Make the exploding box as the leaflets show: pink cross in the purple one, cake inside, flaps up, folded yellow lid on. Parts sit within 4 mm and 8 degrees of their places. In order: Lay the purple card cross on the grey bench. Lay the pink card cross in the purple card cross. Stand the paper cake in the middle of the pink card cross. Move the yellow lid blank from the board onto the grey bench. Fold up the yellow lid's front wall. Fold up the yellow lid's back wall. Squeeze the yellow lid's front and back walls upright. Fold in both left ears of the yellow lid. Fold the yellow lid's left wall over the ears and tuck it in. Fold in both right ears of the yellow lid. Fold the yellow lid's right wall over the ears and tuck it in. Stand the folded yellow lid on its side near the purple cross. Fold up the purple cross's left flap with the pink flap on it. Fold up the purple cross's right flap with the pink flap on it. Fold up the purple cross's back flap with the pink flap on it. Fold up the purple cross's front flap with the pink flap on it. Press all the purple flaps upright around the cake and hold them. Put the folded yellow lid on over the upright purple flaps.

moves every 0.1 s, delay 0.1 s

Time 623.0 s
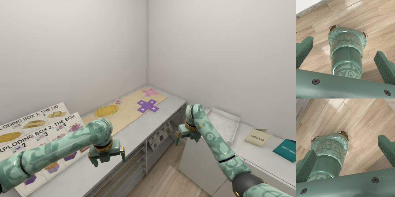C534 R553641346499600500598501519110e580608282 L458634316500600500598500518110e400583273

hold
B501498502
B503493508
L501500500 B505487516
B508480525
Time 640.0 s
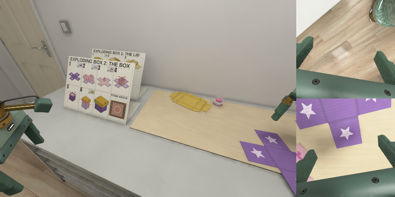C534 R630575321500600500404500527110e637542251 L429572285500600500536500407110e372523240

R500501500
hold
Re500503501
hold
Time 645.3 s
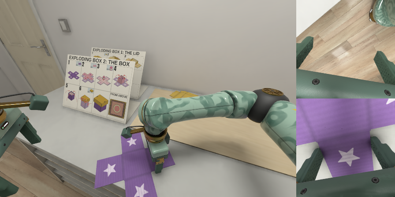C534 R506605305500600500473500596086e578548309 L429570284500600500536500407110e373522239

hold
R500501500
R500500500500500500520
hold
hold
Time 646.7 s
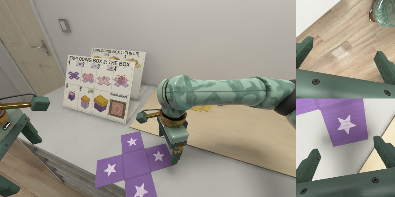C534 R524589307499600500475499597096e600538300 L429571284500600500536500407110e373522239

R568489506500502500500
R569491506500503499500
R569492506
R569493506500502499500
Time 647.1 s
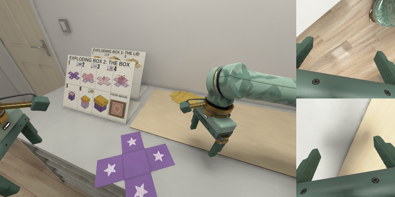C534 R554584310499600500479499598096e623539280 L429571284500600500536500407110e373522239

R569495506500503499500
R570496506499503499500
R570497507500503498500
R569498507500503498500
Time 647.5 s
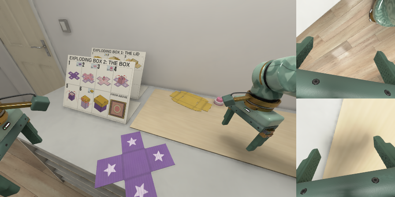C534 R584582313498600500483500599096e635542260 L429571284500600500536500407110e373522239

R570498506500503499500
R570499506500502499500
R570500506500502499500
R571501506500503499500
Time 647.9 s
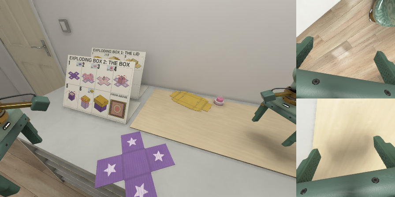C534 R614581317498600500486500599096e638543249 L429571284500600500536500407110e373522239

R570501506500503499500
R570502506500503498500
R570504506501503498500
R570505506501503499500
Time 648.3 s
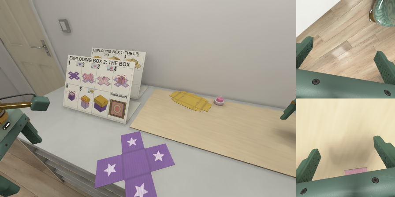C534 R640582319498600499490501600096e638543249 L429571284500600500536500407110e373522239

R568506506
R556508505500502498500
R541508503
R522504501
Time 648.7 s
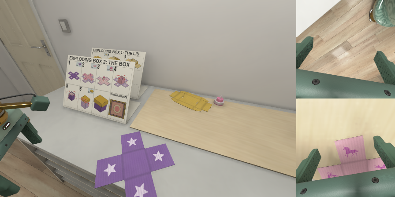C534 R670585322497600500494500600096e633543263 L429571284500600500536500407110e372522239

R508501500
hold
hold
R501515499500501499488
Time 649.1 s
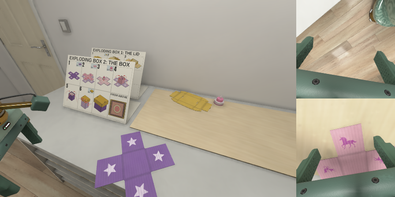C534 R674586323499600500494500600096e633543264 L429571284500600500536500407110e373522239

R501529500
R502534500500500499500
R501532501
R501525500500500499500
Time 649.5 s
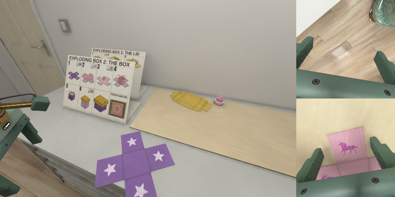C534 R674597323500600500495500600084e633545263 L429571284500600500536500407110e373522239

R500518500
R500509500
hold
hold
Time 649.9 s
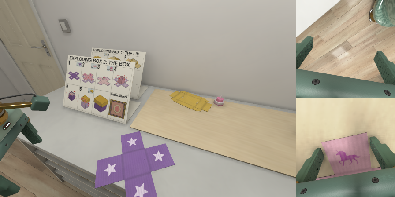C534 R675605323501600500495500600084e633547263 L429571284500600500536500407110e373522239

R500503500500499500487
hold
hold
hold
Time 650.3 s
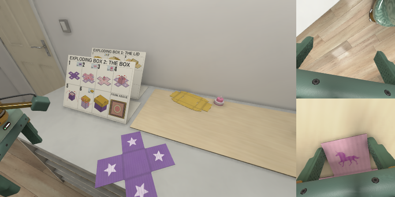C534 R675604323501600500494500600076e634547263 L429571284500600500536500407110e373522239

R501497500500501500493
R501486500500501500504
R491480498
R475485496
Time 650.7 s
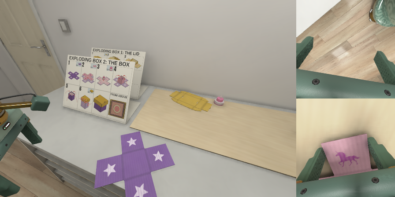C534 R674601323501600500495500600076e633546263 L429571284499600500536500407110e372522239

R461491497500502500500
R451494499499505501500
R446494501499508501500
R445495502500510501500
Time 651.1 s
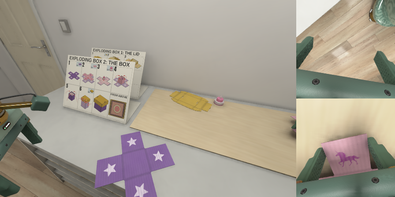C534 R656597322502600500500500600076e637544253 L429571284499600500536500407110e373522239

R445496503500511501500
R446497503500511502500
R445498503499510502500
R445498502499510501500
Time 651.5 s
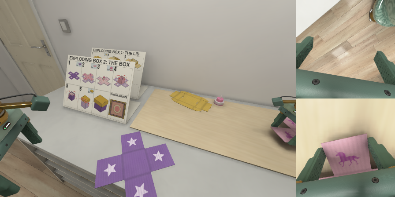C534 R629595324501600500518500598076e637544252 L429571284499600500536500407110e373522239

R446497503500511500500
R447498503500511501500
R447499503500511501500
R447499502500511501500e491503525
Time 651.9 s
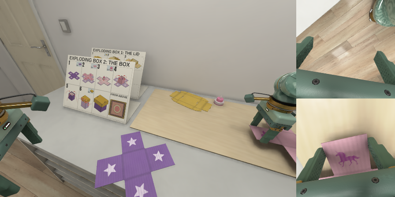C534 R605595325501600500535500594076e635545259 L429571284499600500536500407110e373522239

R448498502500510501500e490500525
R449498502500510501500
R449499502500511500500
R450500502500511500500
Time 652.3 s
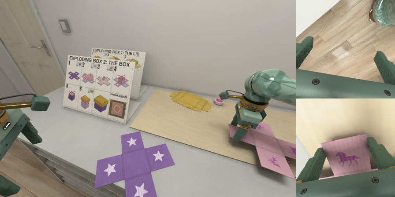C534 R582594326501600500550500587076e629546271 L429571284499600500536500407110e373522239

R450500501500510501500
R450499501500510501500
R451499501500510500500
R452500501500511500500
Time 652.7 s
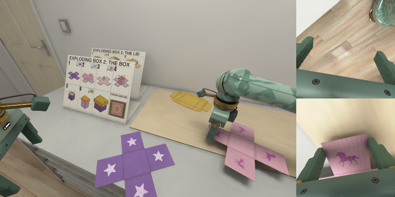C534 R560594327501600499563500578076e619546286 L429571284499600500536500407110e373522239

R452500501500511501500
R452500500500510501500
R452501500500510501500
R452501500501511501500
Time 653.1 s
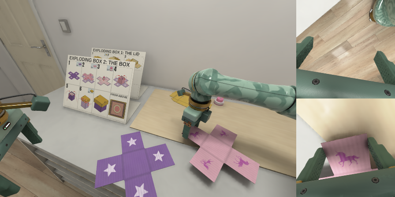C534 R539595327501600499575500566076e605545298 L429571284499600500536500407110e373522239

R453501499501511501500
R453501499500510500500
R453501499500510501500
R453502498500510501500
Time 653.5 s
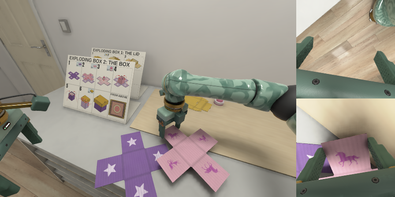C534 R518596327501600499585500553076e587542307 L429571284499600500536500407110e373522239

R454502498501511501500
R454502499501511500500
R454503498500510501500
R454505497500510501500
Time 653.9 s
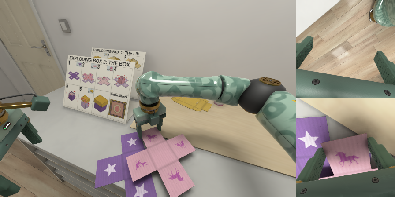C534 R497597326501600498592500538076e568541311 L429571284499600500536500407110e373522239

R459506497501509501500
R468506498501507501500
R480509499500505501500
R493513500
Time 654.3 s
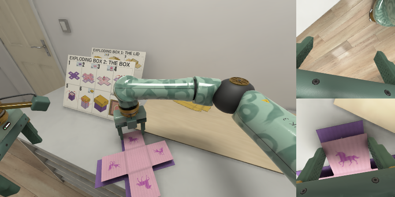C534 R482601325501600499596500527076e553542311 L429571284499600500536500407110e373522239

R500512500
R501506500
hold
hold
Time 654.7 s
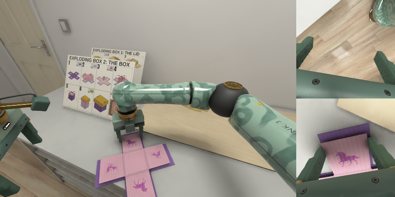C534 R482604325500600499596500527076e553544311 L429571284500600500536500407110e373522239

hold
hold
hold
R501499499
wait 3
R500502499501501500500
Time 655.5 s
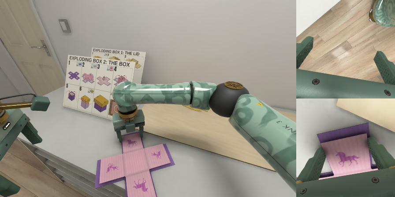C534 R482604325500600499596500527076e554544311 L429571284500600500536500407110e373522239

R501504499502501500500
R501503499
R500501499500500500510
R500500499
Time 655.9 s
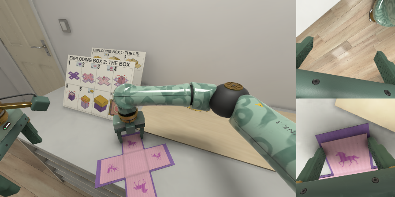C534 R483605325500600500596500526084e554544311 L429571284500600500536500407110e373522239

hold
hold
R500496500
R500480500
R503464501500499500474
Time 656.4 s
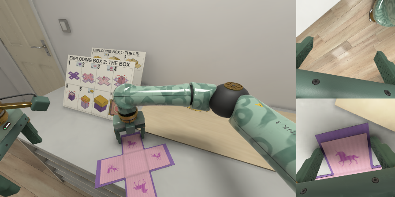C534 R483605325500600500596500526086e554544311 L429571284500600500536500407110e373522239

R517464507501493498500
R533473515501486496500
R547479524501481495500
R557481529501477493500
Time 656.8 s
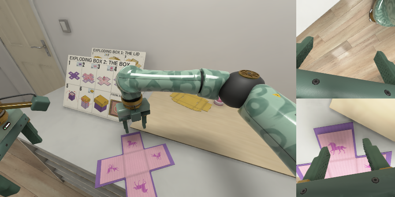C534 R493590330503600502592496540060e563535311 L429571284500600500536500407110e373522239

R562483530501476493500e538501497
R562487530500477492500
R563491531500477492500
R563492532499476492500
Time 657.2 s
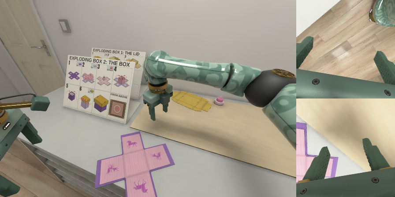C534 R516584342511599505574488566060e576535309 L429571284500600500536500407110e373522239

R564494531499476491500
R564496531498477491500
R564497532498477491500e520515494
R564498532498476490500e516517495
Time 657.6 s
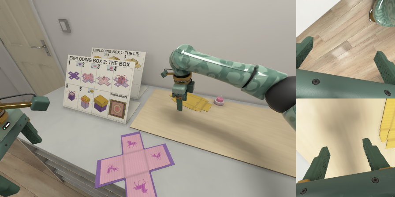C534 R543581356520598509544483588060e589538306 L429571284500600500536500407110e373522239

R564500531497477490500e512516495
R565500531496477490500e508516496
R564501531496477490500
R564503531496478489500
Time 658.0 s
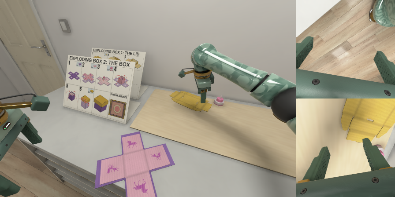C534 R574580372530595513503486599060e594547304 L429571284500600500536500407110e373522239

R564505531495478489500
R562507530495478489500
R551508525496482491500
R537508519497487493500
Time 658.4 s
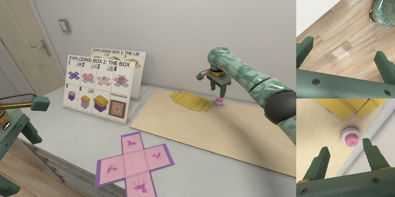C534 R601583385538591515470496595060e588546306 L429571284500600500536500407110e373522239

R521504510499492495500
R507500504
R502500501
hold
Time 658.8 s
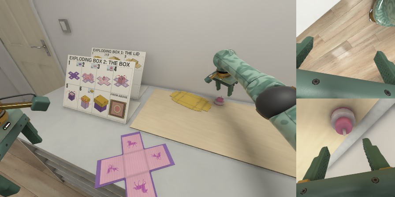C534 R608585389541590517461500592060e585545307 L429571284499600500536500407110e373522239

hold
hold
R500518499500500499500
R499535499
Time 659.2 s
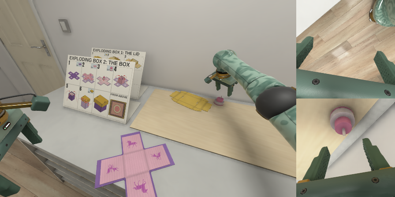C534 R608586389541589518461500592060e586547307 L429571284500600500536500407110e373522239

R499531500
R500517500
R500507499501500500500
hold
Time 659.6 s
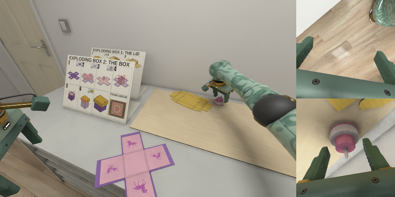C534 R608597389542589517461500592060e587552307 L429571284500600500536500407110e373522239

hold
hold
R499499500500500500469
hold
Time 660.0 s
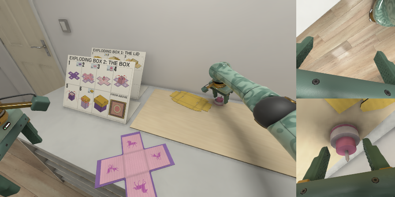C534 R608598389542589518461500592060e587552306 L429571284500600500536500407110e373522239

hold
hold
R500494499
R500484499500500500496
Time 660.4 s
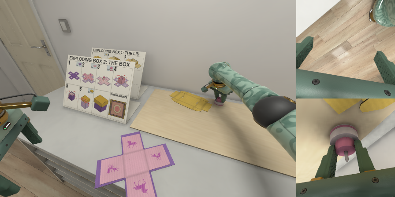C534 R608597389542589518461500592032e586552307 L429571284500600500536500407110e373522239

R493481495
R481487486e521503491
R470492477499498500500e528508486
R462494470499495501500e526509487
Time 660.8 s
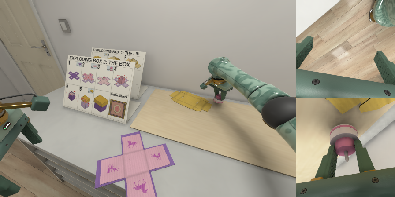C534 R602591385543589519461499592032e591551305 L429571284500600500536500407110e373522239

R458494467498493501500e521506488
R457496466498493501500
R456498467498494501500
R456498467498493502500
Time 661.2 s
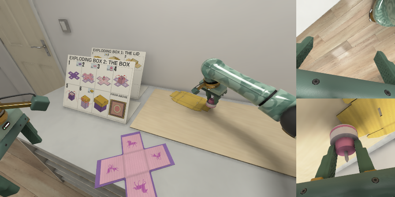C534 R581588369539589523450499587032e602554299 L429571284500600500536500407110e373522239

R456498467498493501500
R456499467498493501500
R456499467499493501500
R456500466499493501500
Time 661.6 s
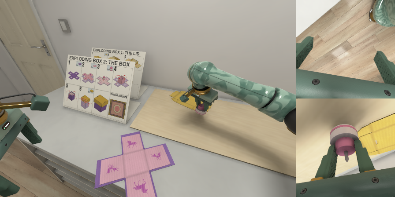C534 R562587355536589527440499580032e602550299 L429571284500600500536500407110e373522239

R455500466499493501500
R455500467499493500500
R455500467499493500500
R455500467499493501500
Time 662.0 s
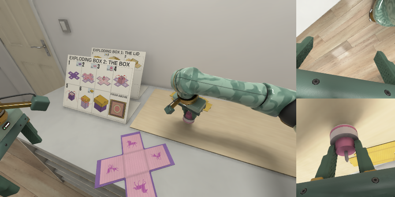C534 R542588341532589531432500573032e594545304 L429571284499600500536500407110e373522239

R456501467499493501500
R456501467499492500500e467491511
R455501467500492500500e463493510
R455502467500493500500e459492509
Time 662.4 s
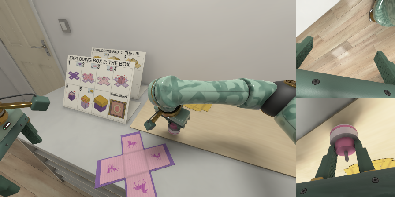C534 R523588327529590534424500565032e580541309 L429571284499600500535500407110e373522239

R456502467500493500500e457491507
R456503467500492500500e456493505
R456503467500492500500e454496502
R457504468500493500500
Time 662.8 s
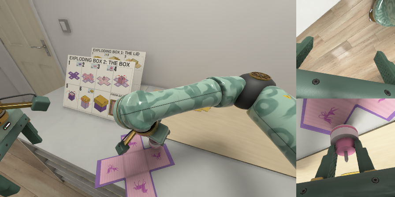C534 R503590312525589538417500556032e559537311 L429571284499600500536500407110e373522239

R461505471500494500500
R469506477500495500500
R481509485500496500500
R493514493
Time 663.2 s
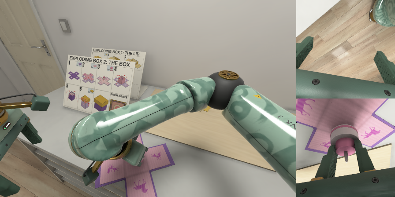C534 R490592302523589540413501550032e545536309 L429571284500600500536500407110e373522239

R499513499500500501500
R500506500
hold
hold
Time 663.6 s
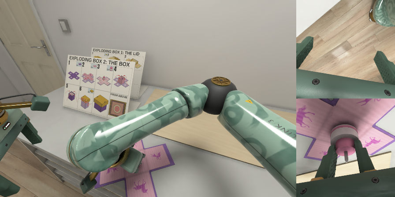C534 R489596301523589540413500549032e543540309 L429571284500600500536500407110e373522239

hold
R501503500e502507501
R502506500
R502504499
R501501499500499500522
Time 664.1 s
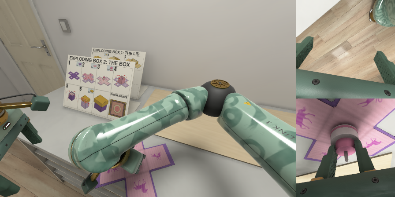C534 R490598302523589540413500549032e543542309 L429571284500600500536500407110e373522239

hold
hold
hold
R500496500
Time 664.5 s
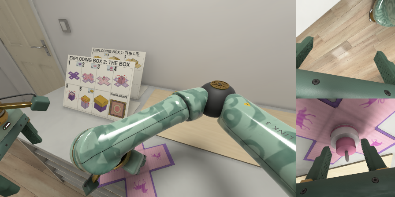C534 R490598301522589540412500548054e544542309 L429571284500600500536500407110e373522239

R500480500
R502465502500502501540
R515468511500508505540
R531480523500515508540e543492505
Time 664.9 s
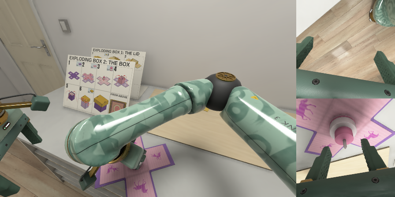C534 R491588303522589539414499551078e549533309 L429571284500600500536500407110e373522239

R544486534499521511516e560504505
R550489540499524512500
R553491541499525512500
R554493541499526511500
